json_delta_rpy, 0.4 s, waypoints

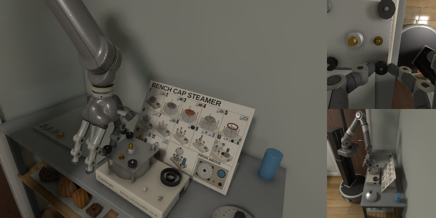R 430 -7 945, 0 0 -100, -90 -43 0, 22, tips 0 -25 176, 30 94 176, 0 21 178, -30 94 177. Base. Camera 282 -511 1342, 51 73 -45, 84 -54 7

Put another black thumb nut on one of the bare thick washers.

{"arm": {"position": {"x": 0.1, "y": 0.4, "z": -0.9}, "rotation": {"roll": 0.0, "pitch": -0.1, "yaw": 0.0}, "grip": 0.18, "thumb": {"thumb_x": 0.0, "thumb_y": -3.3, "thumb_z": 0.1}, "index": {"index_x": 0.0, "index_y": 0.1, "index_z": -0.1}, "middle": {"middle_x": 0.0, "middle_y": 3.5, "middle_z": 0.4}, "ring": {"ring_x": 0.0, "ring_y": 1.0, "ring_z": 0.0}}}
